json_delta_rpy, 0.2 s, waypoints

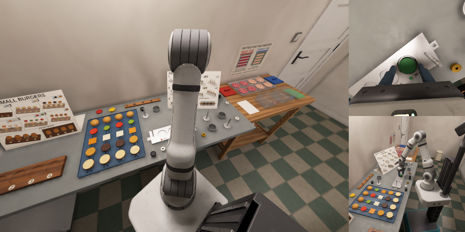R 313 -294 43, 0 0 -100, -82 -57 0, 62. Base. Head -43 47. Camera -18 95 690, 50 -47 -73, -68 -73 0

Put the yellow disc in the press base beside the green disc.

{"arm": {"position": {"x": 31.5, "y": 21.1, "z": 14.9}, "rotation": {"roll": -0.4, "pitch": -0.4, "yaw": 2.0}, "grip": 0.62}}
